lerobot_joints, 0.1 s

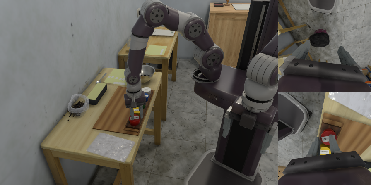R joints 41 35 19 113 0 16 90, 308 -402 63, -3 3 -100, 76 -65 -4, 32. L joints -16 5 21 99 0 55 16, 404 90 280, 0 0 -100, 0 100 0, 94. Torso joints 621. Base. Camera 934 162 755, -63 -55 -55, -63 77 -4
{"right_j1.pos": 40.7, "right_j2.pos": 34.5, "right_j3.pos": 19.2, "right_j4.pos": 112.7, "right_j5.pos": -0.2, "right_j6.pos": 16.1, "right_j7.pos": 90.0, "right_grip.pos": 34, "left_j1.pos": -16.0, "left_j2.pos": 5.2, "left_j3.pos": 20.8, "left_j4.pos": 98.8, "left_j5.pos": 0.0, "left_j6.pos": 55.2, "left_j7.pos": 16.0, "left_grip.pos": 100, "t1.pos": 621.1, "forward.pos": 0.0, "left.pos": 0.0, "turn_left.pos": 0.0}

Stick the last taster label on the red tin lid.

{"right_j1.pos": 40.8, "right_j2.pos": 34.6, "right_j3.pos": 19.5, "right_j4.pos": 113.0, "right_j5.pos": 0.6, "right_j6.pos": 16.0, "right_j7.pos": 89.1, "right_grip.pos": 43, "left_j1.pos": -16.0, "left_j2.pos": 5.3, "left_j3.pos": 20.8, "left_j4.pos": 98.7, "left_j5.pos": 0.0, "left_j6.pos": 55.3, "left_j7.pos": 16.0, "left_grip.pos": 100, "t1.pos": 620.7, "forward.pos": -0.1, "left.pos": -0.1, "turn_left.pos": 0.0}
